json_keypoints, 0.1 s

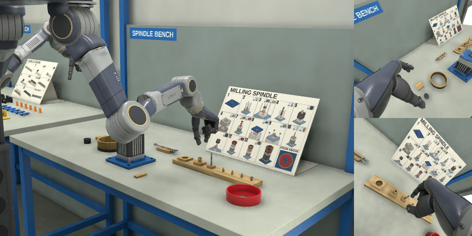R 534 -290 980, 2 0 -100, 100 0 2, 12, tips 15 28 125, 15 65 126, 6 44 74, -10 41 66, -22 39 60. L 463 350 1150, -9 -33 -94, -97 26 0, 96, tips 15 8 124, 24 -102 126, 6 -102 125, -10 -40 66, -21 -40 59. Base. Camera -551 -1220 1382, 70 68 -22, 70 -71 1
{"right": {"points": [531.0, -290.6, 1100.2, 518.0, -290.5, 979.9, 549.7, -290.5, 980.7], "thumb": [15.0, 27.9, 124.6], "index": [15.4, 65.4, 125.8], "middle": [6.4, 43.7, 74.4], "ring": [-10.1, 40.6, 66.2], "little": [-21.6, 38.8, 59.6]}, "left": {"points": [474.5, 389.6, 1263.0, 407.6, 364.9, 1150.5, 519.2, 334.9, 1150.1], "thumb": [15.4, 8.2, 124.3], "index": [23.8, -102.2, 125.5], "middle": [6.2, -102.4, 125.4], "ring": [-9.8, -40.1, 66.2], "little": [-21.2, -39.6, 59.3]}, "base": [0.0, 0.0, 0.000]}

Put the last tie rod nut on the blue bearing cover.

{"right": {"points": [543.4, -340.2, 1083.5, 529.9, -340.2, 963.2, 561.5, -340.2, 963.8], "thumb": [14.9, 27.6, 124.6], "index": [14.8, 66.0, 125.7], "middle": [6.3, 43.4, 74.1], "ring": [-10.2, 40.7, 65.7], "little": [-21.4, 38.8, 59.7]}, "left": {"points": [474.6, 389.7, 1263.3, 407.9, 364.9, 1150.8, 519.1, 335.0, 1150.4], "thumb": [15.4, 8.3, 124.3], "index": [23.7, -101.6, 125.3], "middle": [6.1, -103.1, 125.3], "ring": [-9.9, -40.6, 65.6], "little": [-21.8, -39.7, 58.8]}, "base": [0.2, 0.0, 0.000]}
